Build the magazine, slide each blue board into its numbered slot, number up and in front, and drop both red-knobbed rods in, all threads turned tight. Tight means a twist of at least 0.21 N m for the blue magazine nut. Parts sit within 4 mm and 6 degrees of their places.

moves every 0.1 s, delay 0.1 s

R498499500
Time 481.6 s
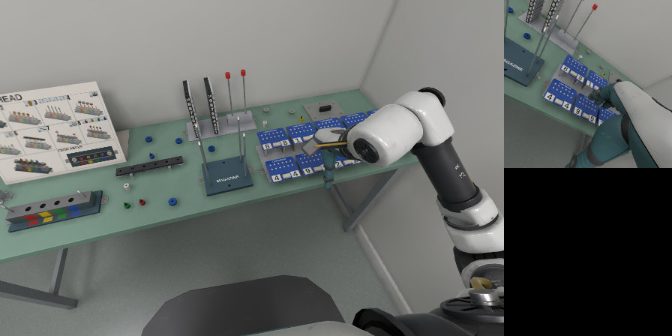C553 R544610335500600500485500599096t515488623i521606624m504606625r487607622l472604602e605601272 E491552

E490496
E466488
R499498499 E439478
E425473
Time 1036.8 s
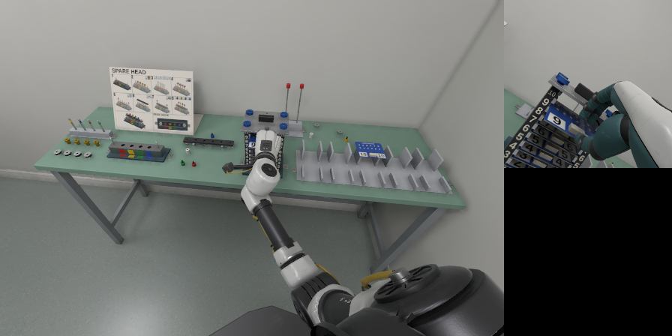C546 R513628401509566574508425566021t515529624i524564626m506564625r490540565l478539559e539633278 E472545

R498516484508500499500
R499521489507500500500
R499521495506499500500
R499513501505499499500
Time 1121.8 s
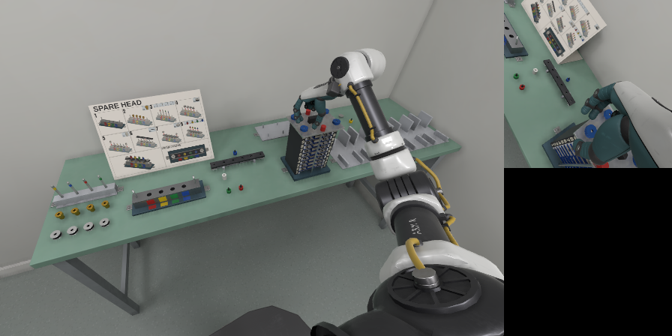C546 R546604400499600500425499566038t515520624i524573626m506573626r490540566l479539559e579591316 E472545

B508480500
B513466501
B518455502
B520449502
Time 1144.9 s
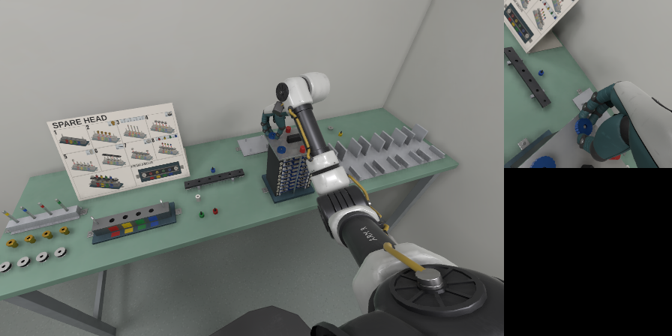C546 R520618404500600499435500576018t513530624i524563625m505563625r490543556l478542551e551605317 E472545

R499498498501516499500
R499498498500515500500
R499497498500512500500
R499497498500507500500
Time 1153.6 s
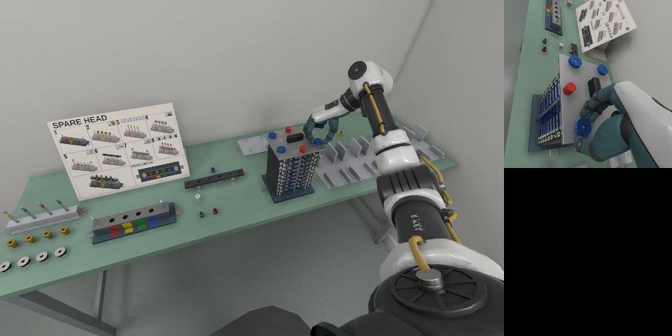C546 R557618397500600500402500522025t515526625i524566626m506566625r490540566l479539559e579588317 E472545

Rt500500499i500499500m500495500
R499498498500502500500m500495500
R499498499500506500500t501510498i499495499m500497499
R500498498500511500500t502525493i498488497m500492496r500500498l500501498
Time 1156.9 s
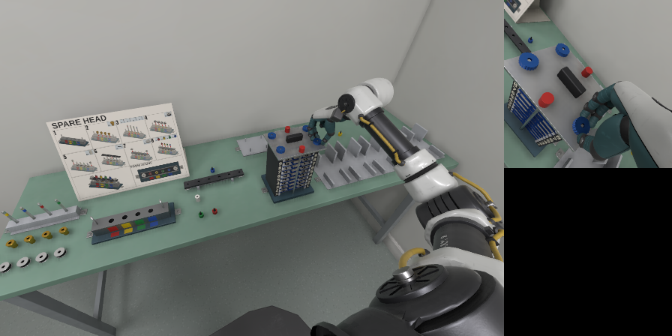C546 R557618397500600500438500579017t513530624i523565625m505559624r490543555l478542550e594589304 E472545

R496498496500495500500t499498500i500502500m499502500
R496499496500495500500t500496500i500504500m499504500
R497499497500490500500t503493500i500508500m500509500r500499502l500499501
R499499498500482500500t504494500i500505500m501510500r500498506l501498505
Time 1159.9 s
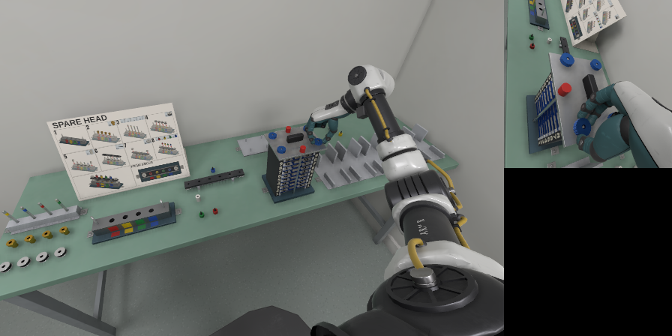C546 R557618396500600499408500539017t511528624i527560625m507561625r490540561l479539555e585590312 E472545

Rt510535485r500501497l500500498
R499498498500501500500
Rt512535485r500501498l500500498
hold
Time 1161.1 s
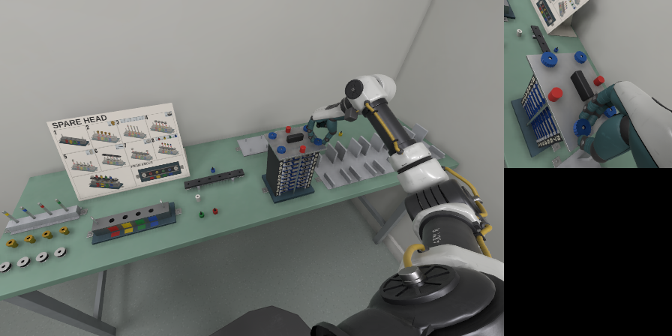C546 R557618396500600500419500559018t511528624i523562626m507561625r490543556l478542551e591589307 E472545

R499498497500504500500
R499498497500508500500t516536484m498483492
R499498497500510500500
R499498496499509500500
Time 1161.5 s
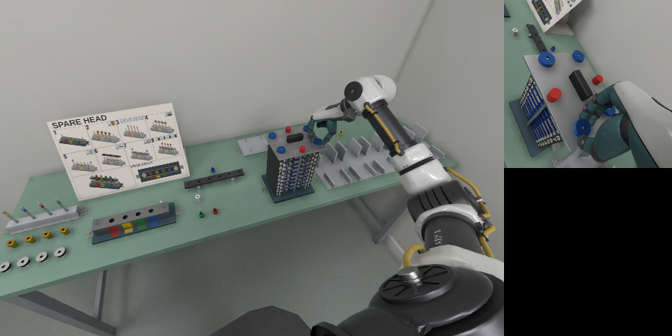C546 R557618397500600500423499564017t511528624i523562626m505558624r489543556l478542551e592589306 E472545

Rt517536483i497476489m501488494
hold
R498498497500501500500
R497497495
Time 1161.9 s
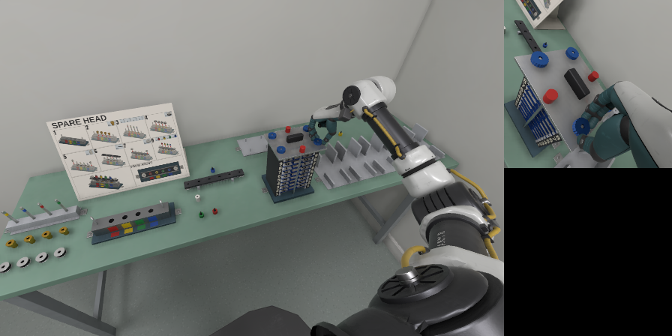C546 R557618397500600500427500569016t514529623i516564626m505557624r489543556l478542551e593589305 E472545

Rt512534484i504475490m501493497
Rt510533485m501496499
R493497494499499500500t505517495i503485496m500499500
R493498493499497500500t500499500i498497499m500503501
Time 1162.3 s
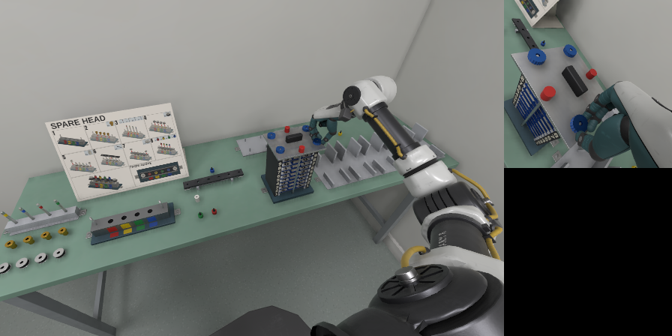C546 R558618397500600500428500570010t516532623i520565626m506549620r489543556l478542551e592589305 E472545

R493498493500495500500t500497500i497500499m500506501
R493499493500494500500t500496500i496502499m499509502
R494500494499489501500t500492500i499506499m499518504r500499502l500499501
R494500495499481501500i503507499m500523505r501496504l501498505
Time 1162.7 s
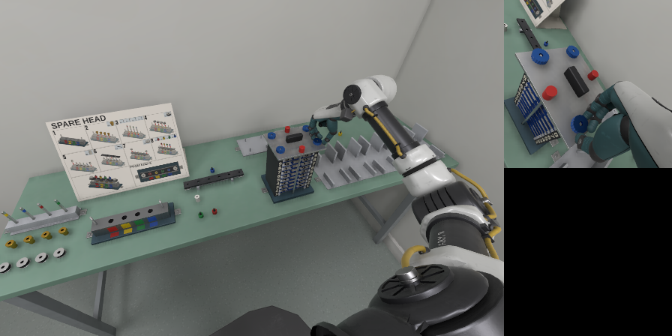C546 R558618397501600501424500565017t516528623i516568626m505550619r489543556l478542551e591589306 E472545

R493499496499469501500t500496501i506506499m500527507r500499505l500499504
R493501497499459500500t500499501i505501500m501525506r500499503l501498504
R498499499500456500500i504497500m502507502r500500506l501499504
R499499500500461500500m502496500l501499504
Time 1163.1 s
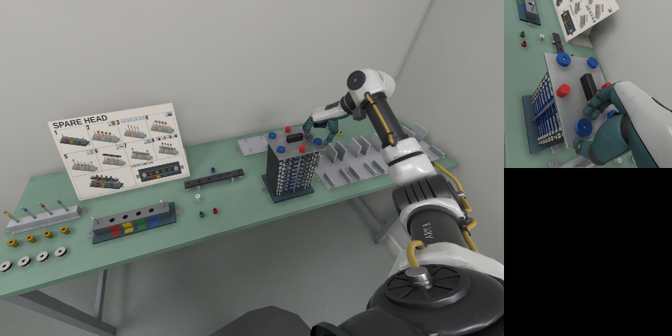C545 R558618397501600501404501527039t515522624i521574625m504577626r490541561l478539555e579588318 E472545

R497499497499472501500m502494500l500501503
R496499496499484500500i501499500m502497500r500500502l500500501
Rl500500501
hold
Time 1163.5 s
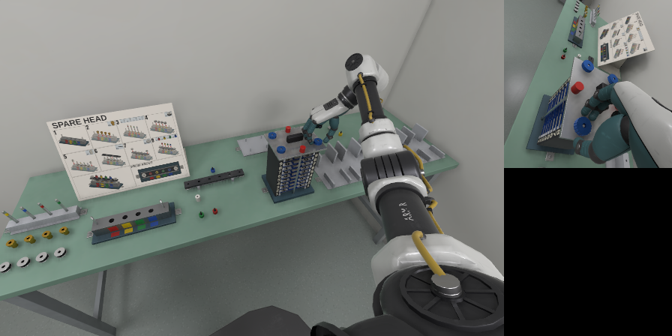C546 R557619396499600500400499494033t515522624i523571625m506571625r490540565l478539559e569584324 E472545

hold
Rm500501500
hold
Rt500505500i500496500m499495500
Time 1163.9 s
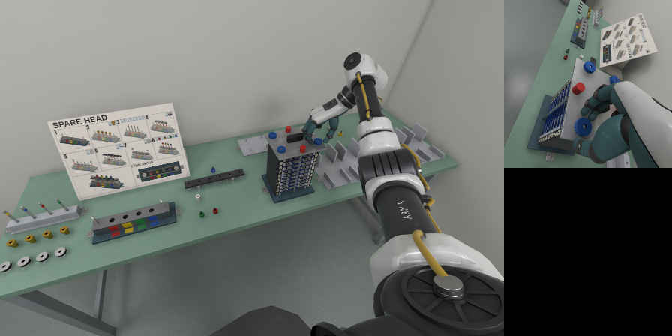C546 R557619397500600500400500494033t515522624i524571625m507571625r490540566l478539560e569584325 E472545

R499497497500501500500
Rt500505500i500496500m500495500
Rt499502500i500496500m500495500
R499498498500501500500t500499500i500496500m500495500
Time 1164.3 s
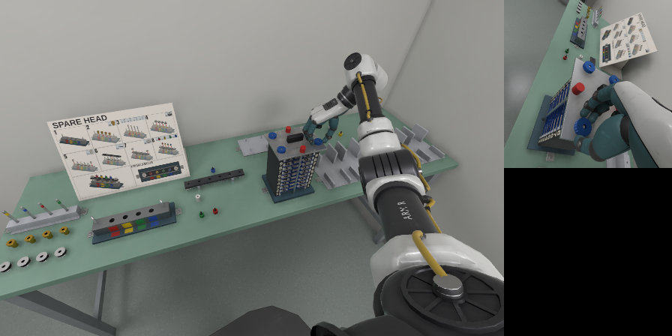C546 R557618396500600499400500495025t515526625i524567625m506566625r490540566l478539560e569584324 E472545

Ri500496500m500498500
R500498498500501500500t501507498i500498499m500497498
Rt502523493i499493497m500492496r500500498l501501498
R501497498500504499500t504535486i498486495m499486493r500500497
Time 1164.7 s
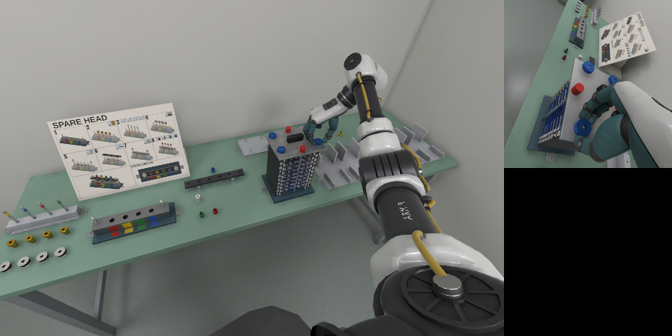C546 R557618396500600499400500496022t515527624i524564625m506563625r490540566l478539560e570584324 E472545

R499497498501508499500t504537484i497483494m499483492l501500497
R499497498501513500500t504535485i497482494r500500497l500500497
R499497497500518500500i497481493r500500497
R499497498500520500500l500500498
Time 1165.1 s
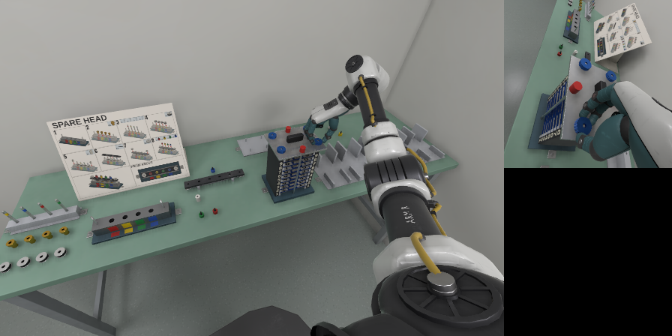C546 R557618396500600500400500509018t513530624i524564625m506562625r490540562l479539556e575587320 E472545

R499497498500518500500r500500497l501501498
R499497498501513501500t509535484i496484494l501501498
hold
R499497499500502500500t512535484m499483492r500501498l500500498
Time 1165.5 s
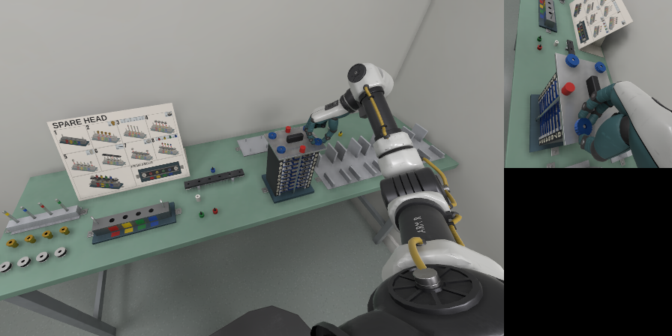C546 R557618396500600500405500530018t509530623i525562625m506563625r490540559l479540553e582589315 E472545

hold
hold
R499497498500505500500t513535484i496483493r499501498l500501499
R498497497500510500500i496481493m501487494
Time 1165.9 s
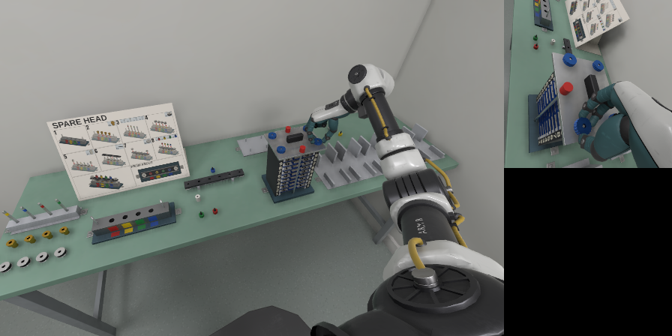C546 R557618396500600499405500531016t511530623i525564625m504560624r490541557l479540552e582589314 E472545

R498497496500513500500
R498497496500513500500
R498497496500509500500
Rt515535484i496481492r500501499
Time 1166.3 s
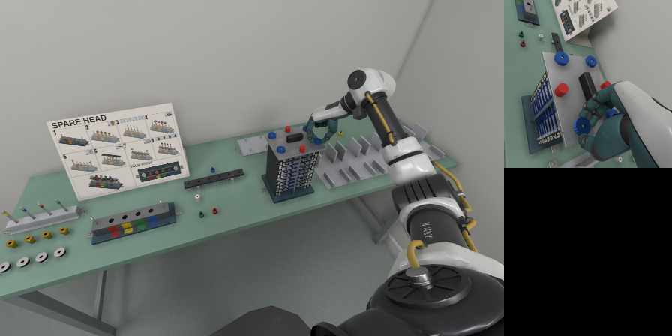C546 R557618396500600499411500546016t509531623i524564625m505560624r490542556l478541551e587590311 E472545

hold
hold
Rt509519494i499490497m500493497
Rt499500500i501500500m500501500r500499500
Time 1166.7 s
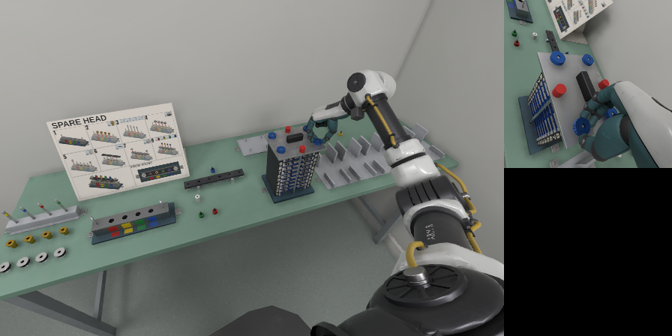C546 R557618396500600500412500547016t510530623i522564625m505559624r490543556l478541551e587590310 E472545

Rt499498500i501502500m500503500
R498498496t500496500i501504500m500505500
Rt503490500i501510500m500511500r500499502l500499501
Rt506491500i500508500m501512500r500499504l501497503
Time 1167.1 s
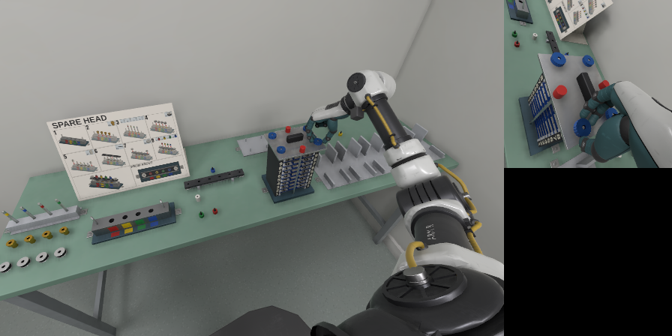C546 R557618396500600499412500548025t508526624i524567625m505564624r490542556l478541551e587590311 E472545

Rt505494500i500504500l500498505
Rt504499501m501503501r500499506l500499503
R500495499l500500502
R500490499r500500504l501500502
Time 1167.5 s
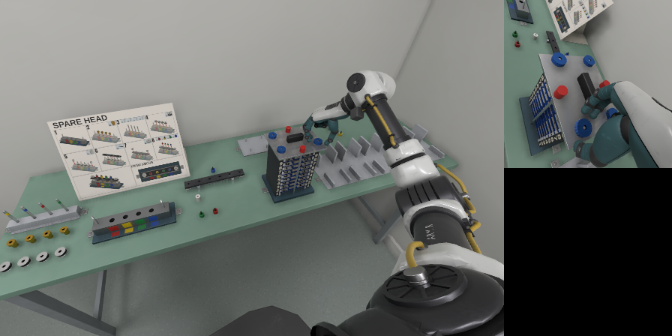C546 R557618396500600499412500547040t514519624i524573625m506575625r490540562l478539555e587590311 E472545

R500482498t500501500m500499500r500500502
R499475498r500500502
R498473503r500500502l500500502
R496477512500498500500
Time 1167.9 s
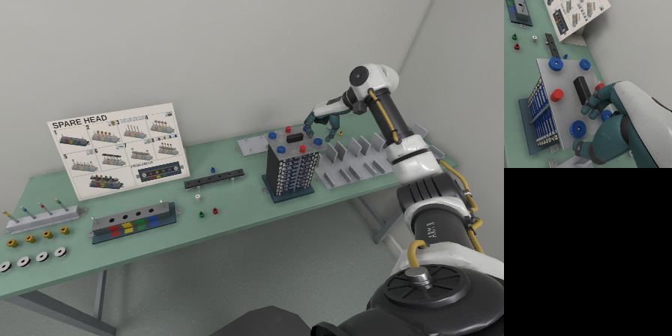C546 R557611397500600499412500548038t515520625i524573625m506574625r490540565l479539557e586587313 E472545

R493485523l500500502
R489493532
R486500535501499499500
R486509529
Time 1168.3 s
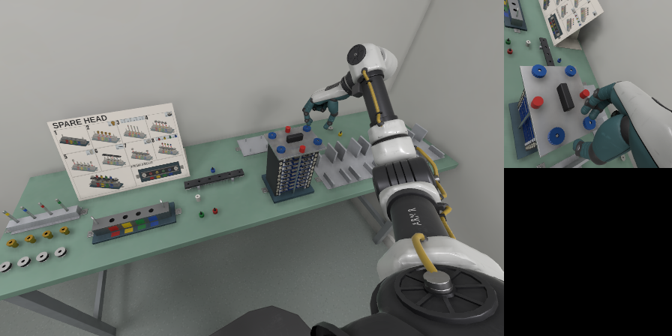C546 R555607407499600499411500546038t515520624i524573625m506573625r490540566l479539559e568583325 E472545

R490515520
R495519509
R499519502
R500517498
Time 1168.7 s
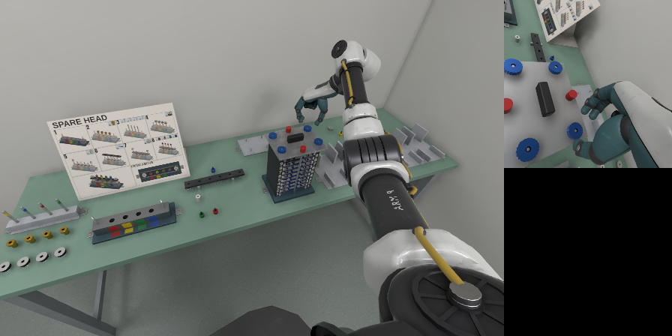C546 R551613414500600500411500545038t515520624i524573625m506573625r490540566l479539559e560579329 E472545

R500513498
R499506498500500500500
hold
hold
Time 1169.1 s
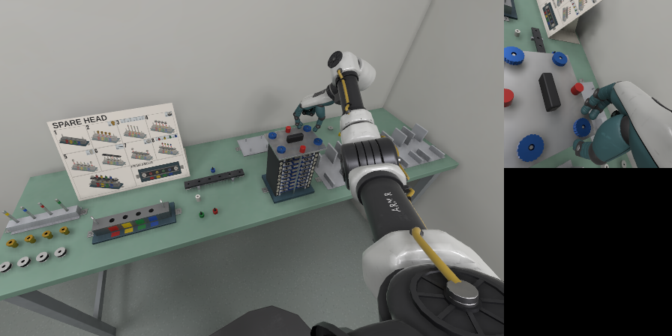C546 R551618415500600500411500545038t515520624i524573625m506573625r490540566l479539559e559580329 E472545

hold
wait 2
Rt500505500i500496500m500495500
hold
R500498497500501500500t500505500i500496500m500495500
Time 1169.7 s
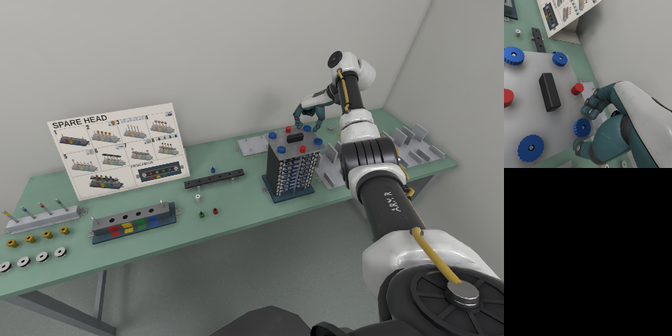C546 R551618415500600500411500545034t515522624i524571625m506571625r490540566l479539559e559580329 E472545

R500498496t500505500i500496500m500495500
Rt500505500i500496500m500495500
R499498497501501500500t500505500i500496500m500495500
R499498497t500499500i500496500m500495500
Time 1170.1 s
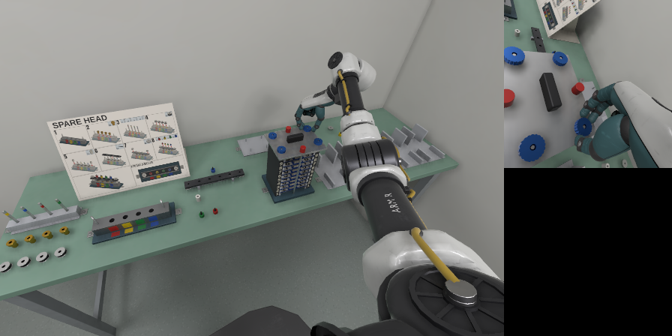C546 R552618414500600500411500546024t515527625i524566625m506565625r490540566l479539559e560581328 E472545

R499498497500502500500i500498501m501500500
R500498497500506500500t502515495i499495498m500494497r500500499l500500499
R500499497500511500500t504530489i498489496m499488494r500500497l501500497
R500498497500516500500t505540482i497484493m499482491
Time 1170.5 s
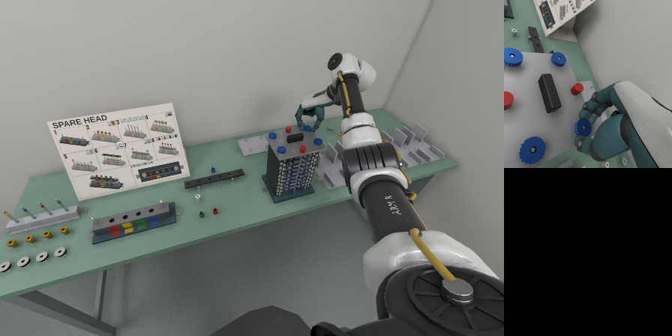C546 R552618414500600500414500551021t514528624i524564625m506564625r490540566l479539559e563585326 E472545

R499498497500520500500t505534486i497485495m499484493r500500497
R499498498500519500500t504525491i498489496m500487494r500500497l501501497
R499497498500515500500
R499498499500508500500r500500497
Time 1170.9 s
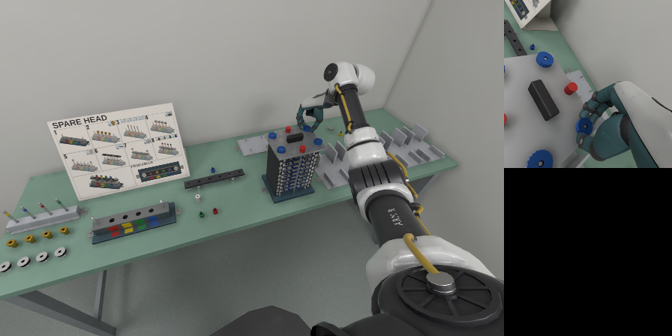C546 R551618414500600500429500570019t514530624i524564625m506564625r490540562l479539555e566591322 E472545

Rt505529489i498487496m500485493r500500497l500500498
Rt506532486i497486495m499483492l500500498
Rt507536484i497484494m499482491r500501497
Rl500501499
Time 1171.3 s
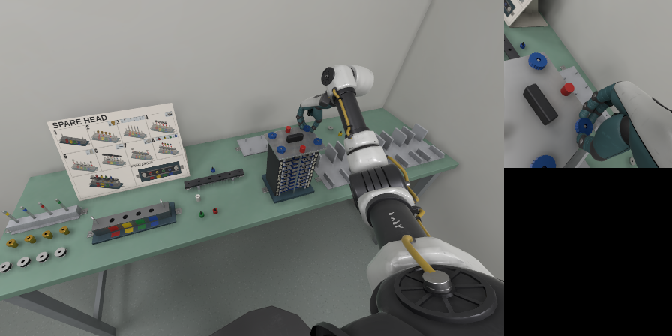C546 R551618414500600500432500574019t513530624i524564625m506564625r490540559l479540553e567592321 E472545

R500497498501503500500l500501499
R500497498501506500500r499501499
R500498498500510500500
R499498498500514500500r500501499l500501499
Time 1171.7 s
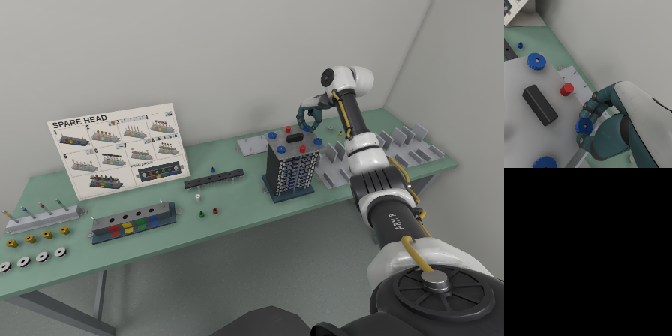C546 R551618414500600500436500577019t513530624i524564625m506564625r490541557l479541552e568593320 E472545

R499498498500515500500
R500497498500513500500
R500497499500509500500t509535484r499501499
hold
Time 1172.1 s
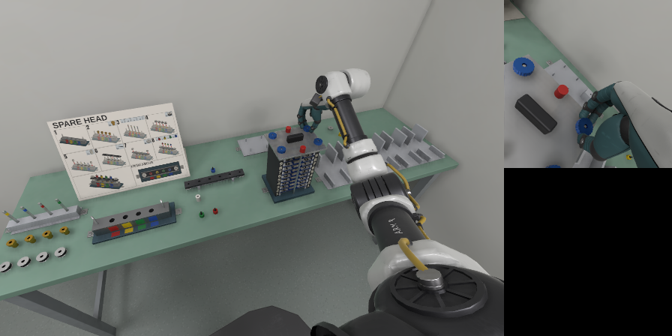C546 R551618414500600500451500587019t512530624i524564625m506564625r490542556l478542551e568596318 E472545

hold
hold
R499498498500504500500
R499498498500509500500
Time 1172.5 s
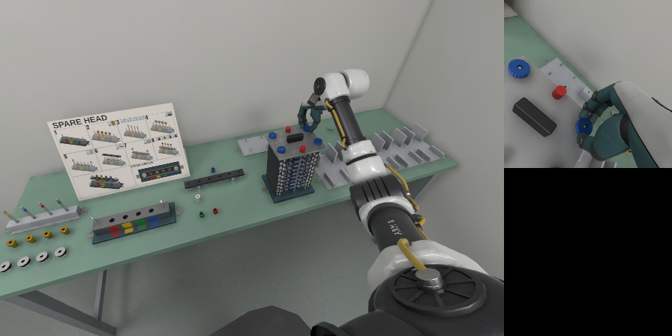C546 R551618414500600500453500588019t513530624i524564625m506564625r489542556l478542551e568597318 E472545

R500498498500513500500
R500497498500515499500
R500498499500515499500
R500498499500512500500
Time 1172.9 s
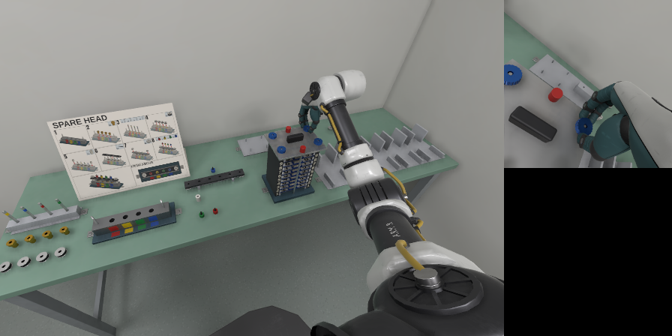C546 R551618414500600500469500595019t512530624i524564624m506565625r489542556l478542551e566599317 E472545

Rt511535484r500501500
R499497498
hold
Ri496482493m499483492
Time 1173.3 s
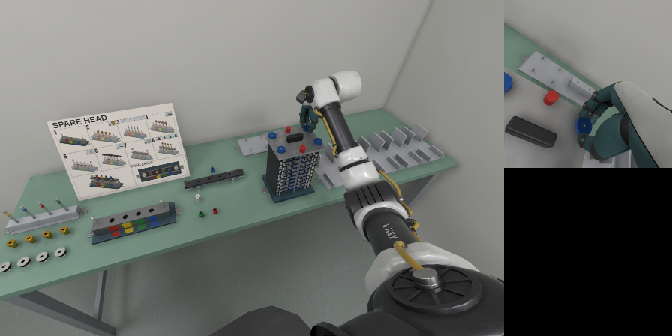C546 R552618414500600500476500597018t512531624i525564625m506563624r490543556l478542551e565600317 E472545

hold
hold
hold
R498497498
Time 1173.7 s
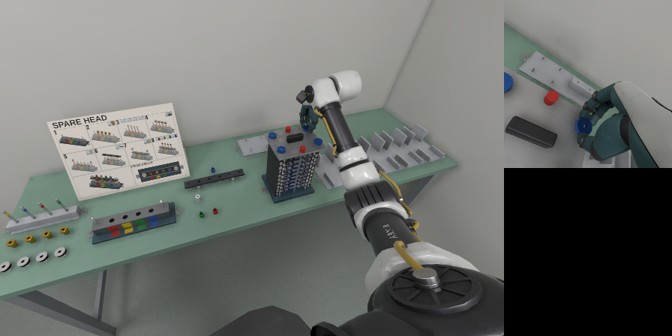C546 R551618414500600500476500597018t512530624i524564625m504562624r490543556l478542551e565600317 E472545

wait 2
R498497498500506500500
R498497498500512500500
R498497498500515500500
R498497498500514500500t512535484m501484493
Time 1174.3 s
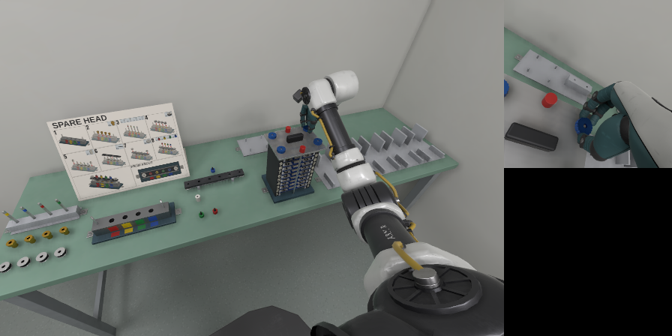C546 R551618414500600500488500599018t512531624i524564625m504562624r490543556l478542551e563601316 E472545

R498497498500509500500
hold
hold
R499497499500505500500
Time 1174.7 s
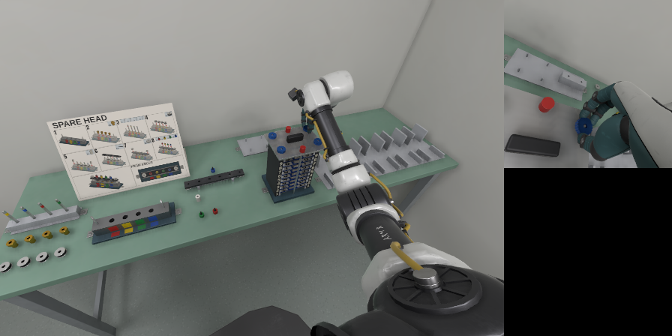C546 R551618414500600500495500600018t512531624i524564625m504563625r490543556l478542551e562602317 E472545

R499497499500509500500
R499497498500511500500
R499498498500510500500
R499497498500507499500
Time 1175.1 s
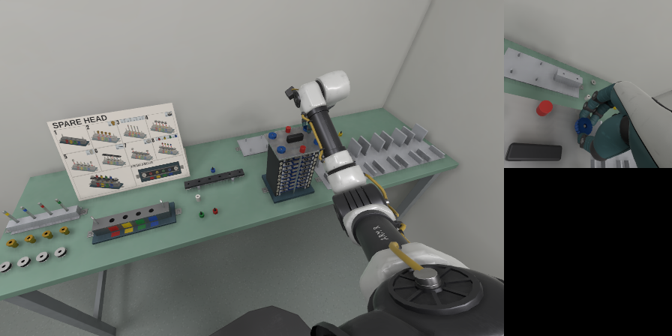C546 R551618414500600500507500600018t512531624i524564625m504563625r490543556l478542551e559603317 E472545

hold
Rt514535484i497481493
hold
hold
R499498499500504500500
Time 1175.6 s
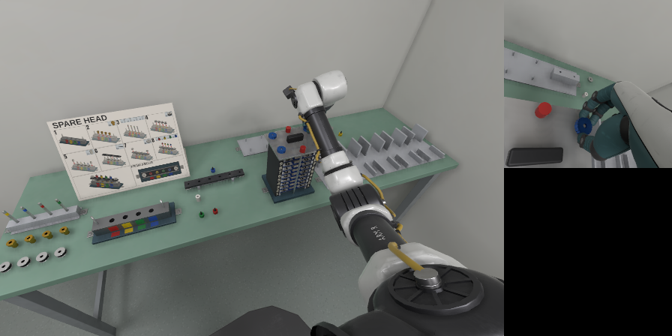C546 R551618414501600500509500600018t513531624i525564625m504563625r490543556l478542551e558603317 E472545

R498498499500508500500
R498497499500510500500
R499497499500509500500
R499498498501506500500
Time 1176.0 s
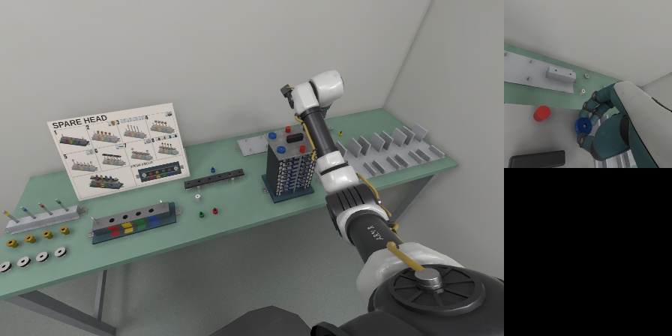C546 R551618414500600499519501598018t513530624i525564625m504563625r490543556l478542551e556603318 E472545

hold
hold
R499497499499504500500
R499497499499508500500i496480492
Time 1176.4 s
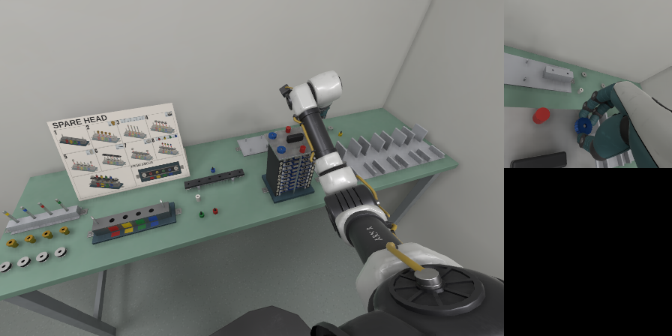C546 R551618414500600500522500598018t513531624i525564625m504563625r490543556l478542551e555603317 E472545

R499497499500510500500
R499498498501510500500
hold
Rt515535483
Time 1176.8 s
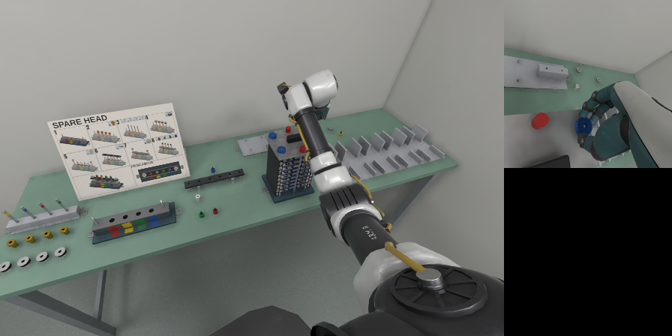C546 R551618414500600500533500595017t512531624i525564625m504563625r490543556l478542551e553604318 E472545

R499497499
hold
Ri495478491m501488494
R496497499500500500500t507519494i497489496m501494497
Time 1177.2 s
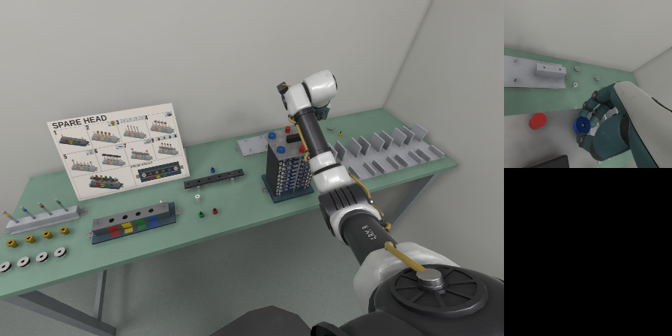C546 R552618414500600500533500594017t514531624i524565625m504560624r490543556l478542551e552603318 E472545

R497497500500498500500t499500500i501499500m500501500
R497497500500496500500t500498500i501501500m499502500
R498498499500495501500t500496500i501503500m499504500
R498498499500490501500t502493500i500507500m500508500r500499502l500499501
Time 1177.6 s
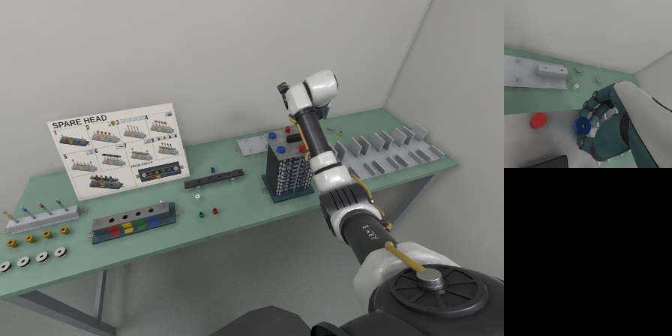C546 R551618414500600500529500596023t512527624i524567625m503563624r490543556l478542551e553603318 E472545

R499498499500482500500t503493500i500507500m502509500r500500504l501497503
R501498499500470500500t502496500i500502500m502508501r500499504l501498505
R501498498500459500500m502503501r500498506
R501497498501455500500t500501500r500498505l500500502
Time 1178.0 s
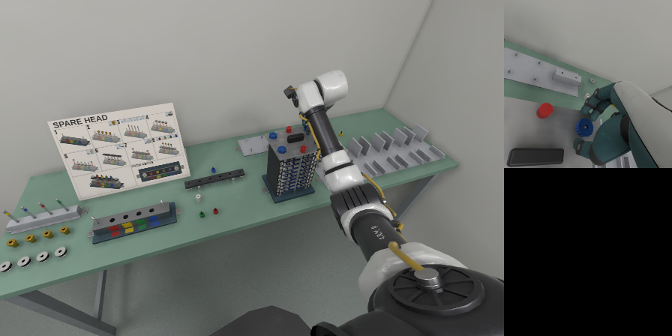C546 R552618414500600499492501600035t515522624i524572625m505572625r490542561l479539555e562601317 E472545

R500498498501461500500m501498500r500499504l500500503
R500498498501474501500
R499497499500487501500r500500502l500500503
hold
